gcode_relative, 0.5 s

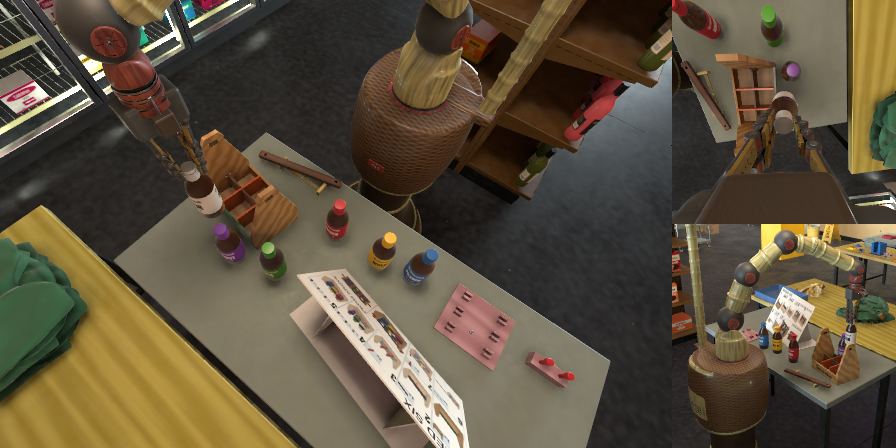R 659 -218 298, 0 1 -100, 99 -13 0, 29. Base. Camera 795 222 812, -39 -22 -89, -60 79 6

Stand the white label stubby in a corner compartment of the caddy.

G91 G1 X-44.7 Y56.3 Z-38.8 A-0.2 B-0.1 C-0.8 S0.2
